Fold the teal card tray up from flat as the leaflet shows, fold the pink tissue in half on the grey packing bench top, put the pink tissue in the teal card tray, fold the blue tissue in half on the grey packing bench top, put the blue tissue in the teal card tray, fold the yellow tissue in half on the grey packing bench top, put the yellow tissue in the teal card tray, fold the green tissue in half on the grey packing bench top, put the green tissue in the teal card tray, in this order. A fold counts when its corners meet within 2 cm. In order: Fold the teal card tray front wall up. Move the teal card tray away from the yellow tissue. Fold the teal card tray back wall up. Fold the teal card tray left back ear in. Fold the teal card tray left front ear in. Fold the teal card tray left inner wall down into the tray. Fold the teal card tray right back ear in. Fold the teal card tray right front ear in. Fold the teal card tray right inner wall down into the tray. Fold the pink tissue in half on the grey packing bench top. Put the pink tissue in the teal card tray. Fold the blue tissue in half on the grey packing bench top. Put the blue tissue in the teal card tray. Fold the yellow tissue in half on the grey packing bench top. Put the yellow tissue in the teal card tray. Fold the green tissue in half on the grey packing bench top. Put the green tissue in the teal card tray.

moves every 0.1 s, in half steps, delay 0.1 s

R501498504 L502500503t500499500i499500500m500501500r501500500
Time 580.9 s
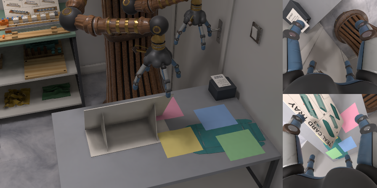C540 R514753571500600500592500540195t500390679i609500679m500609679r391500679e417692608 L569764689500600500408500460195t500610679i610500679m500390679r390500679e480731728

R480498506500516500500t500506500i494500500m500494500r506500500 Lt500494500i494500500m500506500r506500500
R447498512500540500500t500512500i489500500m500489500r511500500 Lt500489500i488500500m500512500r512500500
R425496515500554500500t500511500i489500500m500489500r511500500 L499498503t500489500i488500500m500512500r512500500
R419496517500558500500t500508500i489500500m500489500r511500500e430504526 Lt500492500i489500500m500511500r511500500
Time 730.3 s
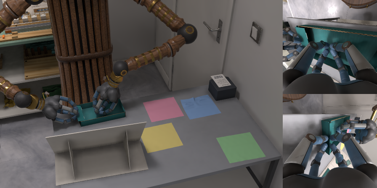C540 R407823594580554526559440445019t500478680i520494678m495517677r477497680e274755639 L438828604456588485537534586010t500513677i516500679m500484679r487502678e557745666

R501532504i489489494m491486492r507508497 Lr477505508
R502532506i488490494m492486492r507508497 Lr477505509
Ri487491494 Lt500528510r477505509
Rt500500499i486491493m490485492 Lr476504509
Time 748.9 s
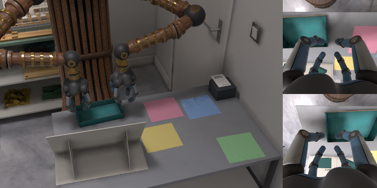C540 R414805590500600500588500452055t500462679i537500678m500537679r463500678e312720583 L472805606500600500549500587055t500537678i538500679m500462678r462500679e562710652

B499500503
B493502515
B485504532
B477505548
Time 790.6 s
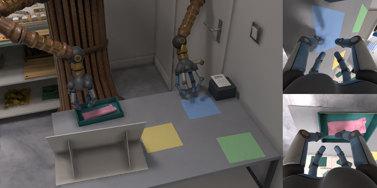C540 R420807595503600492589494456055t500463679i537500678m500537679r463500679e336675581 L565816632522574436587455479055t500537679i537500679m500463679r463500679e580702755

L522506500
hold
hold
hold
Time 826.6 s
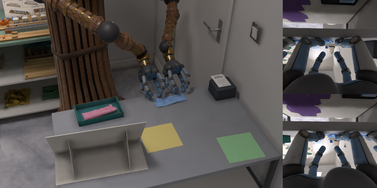C540 R514825637527551418578439488055t500463678i535504677m500538678r463501678e455720628 L551825650527551418556561556054t500537679i534497678m500463678r463500679e545753804

R493482507538500513500t500506498i495497498m500494497r507500497 L497482507537500511500t500501500i504502501e608390424
R498480497542500515500t500501500i499500500m501500500r500500501 L498480497543500514500t500499500i498500500e605384399
R499478491542500515500 L497478492546502514500
R501480487543500514500 L500480490543502514500
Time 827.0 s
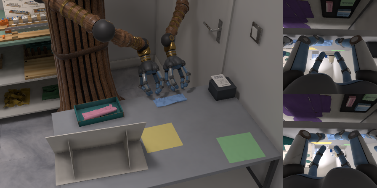C540 R513823640522571434583451474049t500466678i535500678m500534677r466500677e449713617 L550823653522571433551550570056t500538679i540501679m500463678r463500679e564732791

R503482483543500514500m500501501r499500500e444480439 L501482484543500514500i498499500
R504484481543500514500e447484447 L504484481543500514500
R504486481543500514500e449492455 L505484479545500513500
R505492479545500515500 L506488477547500512500e512430366
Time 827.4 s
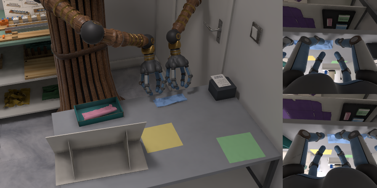C540 R513820638513590459587470462054t500463679i537500679m501537679r463500679e437708604 L551821651513590459547531583055t500537679i537500679m500463678r463500679e579705762

R508496480546502517500 L505494475548500510500e500496393
R510500479548502520500 L506500477551498511500e494516395
R511500478549502522500 L507500475554498511500
R508502483539500517500 L502500479541500511500
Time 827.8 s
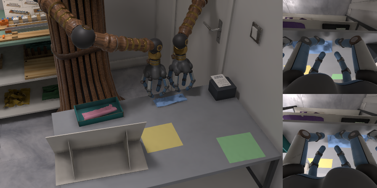C540 R514820635502599487589492455054t500463679i537500679m500537679r463500679e428710598 L552820648507599488545508589055t500537679i537500679m500463678r463500679e580699738

R502500492 L497496488519500504500
R497498502503500501500
hold
L497498502500500500500
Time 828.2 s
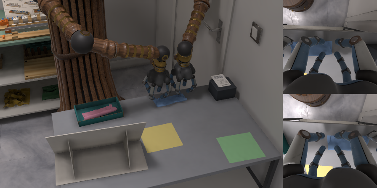C540 R516820633492599509589511455054t500463679i537500679m500537679r463500679e427715598 L553820645502599511545489589055t500537679i537500679m500463678r463500679e578699725

hold
R498500497 L499500498
R499500496
R498500497
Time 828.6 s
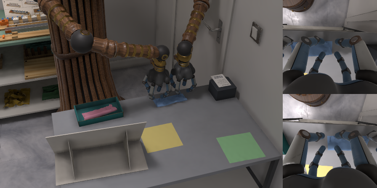C540 R516820633492599508589511455054t500463679i537500679m500537679r463500679e427715598 L553820645502599511545489589055t500537679i537500679m500463678r463500679e578699724

hold
hold
R498498501
R506502501 L502502506
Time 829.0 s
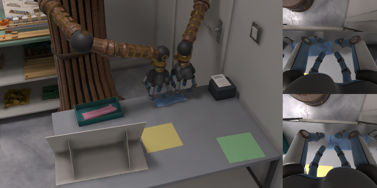C540 R516821632492599508589511455054t500463679i537500679m500537679r463500679e427716598 L553820645502599511545489589055t500537679i537500679m500463678r463500679e578699725

R529516500498498504500 L515520526502498496500
R548528499497498507500 L526534541503498493500
R536530502 L519530531
R510524500498500501500 L505520511
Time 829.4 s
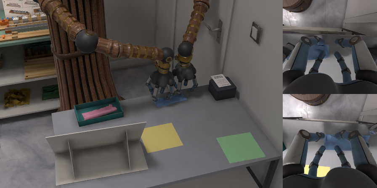C540 R520823632490599508589513456054t500463679i537500679m500537679r463500679e434718604 L556823649503599512544487589055t500537679i537500679m500463678r463500679e578701727

R496516498 L497512499
R494510499 L493506497e498506489
L496502501e499498491
Rm499501500e506498505 Le498502494
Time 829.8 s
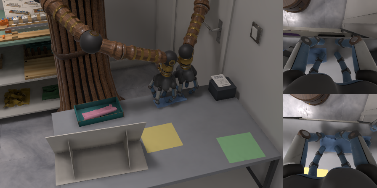C540 R523828632488599507589514456054t500463679i537500679m501537679r463500679e436721606 L557828651504599513543487589055t500537679i537500679m500463678r463500679e578703727

hold
hold
hold
Rm500502501
